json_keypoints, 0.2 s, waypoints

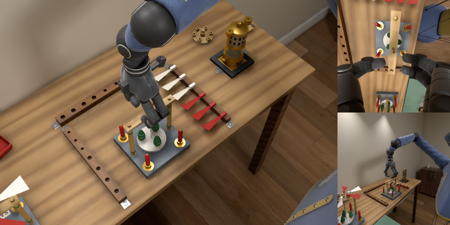R 631 92 1062, -3 1 -100, -99 16 3, 34, tips 0 -29 159, 15 27 160, -15 27 160. Base. Camera 192 506 1972, 35 -42 -84, -76 -64 0
{"arm": {"points": [635.1, 91.7, 1182.1, 658.1, 87.9, 1061.3, 604.5, 96.8, 1063.1], "thumb": [0.0, -29.5, 158.9], "index": [15.2, 27.4, 159.9], "middle": [-15.2, 27.4, 160.4]}, "base": [0.0, 0.0, 0.000]}

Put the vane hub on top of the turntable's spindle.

{"arm": {"points": [633.1, 63.0, 1210.6, 655.9, 59.1, 1089.7, 602.3, 68.1, 1091.6], "thumb": [0.0, -28.8, 158.9], "index": [15.2, 27.0, 159.8], "middle": [-15.2, 27.6, 160.3]}}
